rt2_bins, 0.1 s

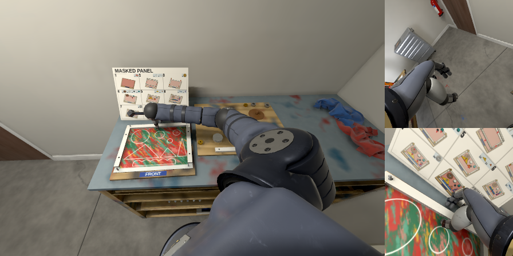R 622 -311 904, 1 2 -100, 74 -67 0, 37, tips 15 19 124, 24 71 126, 6 71 126, -10 40 62, -22 40 57. L 542 403 1183, -7 -3 -100, -85 -52 8, 52, tips 15 -13 124, 24 -80 125, 6 -80 125, -10 -40 66, -21 -40 59. Base. Head -46 49. Camera 104 -56 1498, 46 -47 -75, -72 -70 0

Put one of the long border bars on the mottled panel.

0 127 128 137 127 128 129 157 128 130 128 128 128 128 128 128 128 128 128 130 128 127 129 128 128 128 128 128 128 118 128 128 128 128 128 128 128 128 128 128 128 128 128 128 128 128 128 128 128 128
